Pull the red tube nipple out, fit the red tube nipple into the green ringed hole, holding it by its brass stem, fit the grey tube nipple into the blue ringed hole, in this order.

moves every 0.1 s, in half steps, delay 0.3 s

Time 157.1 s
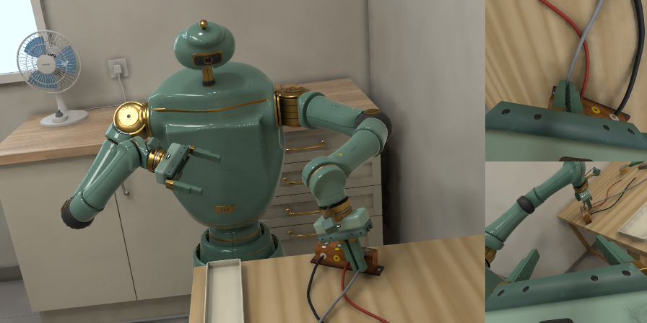C520 R465633590591526469461536415110e362666627 L545670523529594482419534547005e568614594

L500502498
R500500502 L502502502
L503500507
L505498509
L507500509
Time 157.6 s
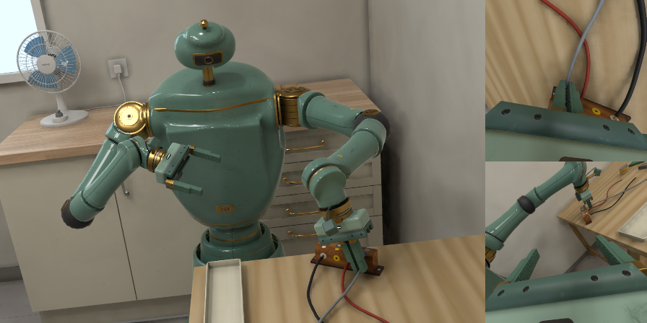C520 R465633590591526469461536415110e362665627 L546671522530594484419534547005e567615593

hold
R502498502
L505500507
hold
hold
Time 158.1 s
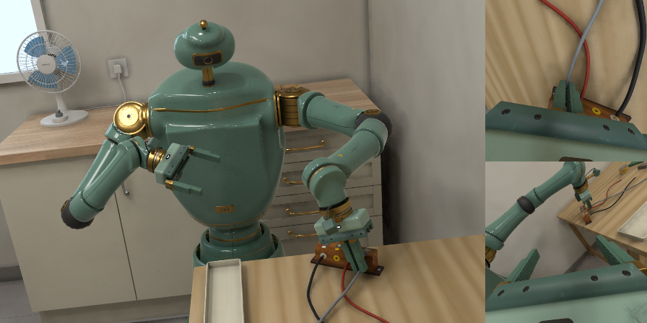C520 R465633590591526469461536415110e362666627 L545671523529594482419534547005e568615594

L502500502
L498500500
L498500498
L498502498
L502502502
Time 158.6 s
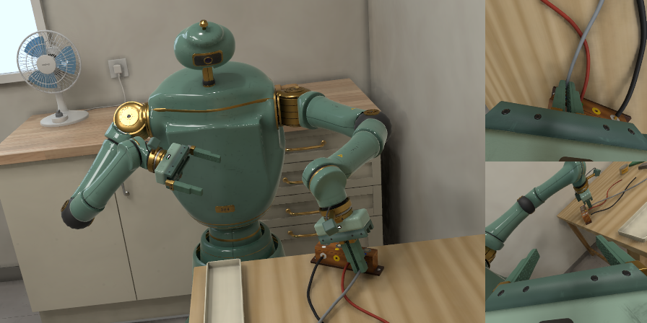C520 R465633590591526469461536415110e362666627 L546671523530594483419534547005e568615594

R500498502 L503500507
L505498507
L507498509
hold
hold
